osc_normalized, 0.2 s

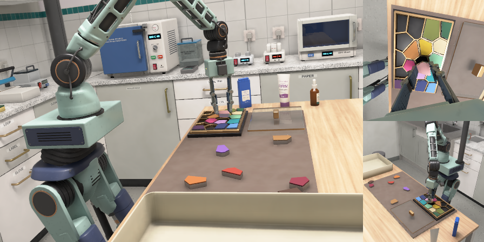R 434 316 84, 0 -1 -100, 91 42 0, 39. Base. Camera 683 -1064 447, -28 92 -27, 96 25 -12

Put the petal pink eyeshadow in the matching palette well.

[-0.033, 0.045, -0.019, 0.012, -0.002, 0.122, 0.49, 0.000, 0.000, 0.000]
